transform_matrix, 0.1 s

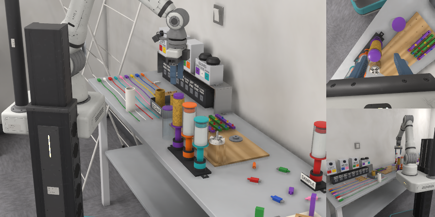R -29 -451 289, 1 1 -100, 97 -23 1, 60. Base. Camera -1940 -694 919, 92 14 -36, 15 -99 0
matrix: 0.233 0.973 0.010 -0.029 0.973 -0.233 0.006 -0.451 0.008 0.009 -1.000 0.289; gripper: 0.060
base: 0.000 0.000 0.000

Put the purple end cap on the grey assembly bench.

matrix: 0.232 0.973 0.006 -0.051 0.973 -0.232 0.004 -0.460 0.005 0.005 -1.000 0.290
